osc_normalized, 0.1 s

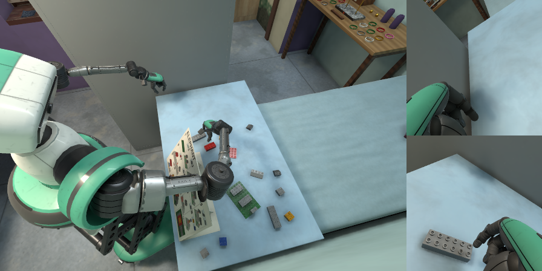R 524 -179 785, -14 12 -98, 64 77 0, 39, tips 15 10 124, 15 84 125, 7 43 74, -10 40 66, -22 39 60. L 607 200 868, 0 0 -100, -88 47 0, 14, tips 15 -27 124, 15 -67 125, 7 -43 74, -10 -40 66, -21 -39 60. Base. Camera 39 -489 1697, 44 30 -85, 53 -85 -3

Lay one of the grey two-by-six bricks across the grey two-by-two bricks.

[-0.010, 0.079, -0.022, 0.008, 0.009, 0.069, 0.19, 0.000, 0.000, 0.000, 0.000, 0.000, 0.000, 0.000, 0.000, 0.000, 0.000, 0.000, 0.000, 0.000, 0.000, 0.000, 0.000, 0.000, 0.000, 0.000, 0.000, 0.000, 0.72, 0.000, 0.000, 0.000, 0.000, 0.000, 0.000, 0.000, 0.000, 0.000, 0.000, 0.000, 0.000, 0.000, 0.000, 0.000, 0.000, 0.000, 0.000]
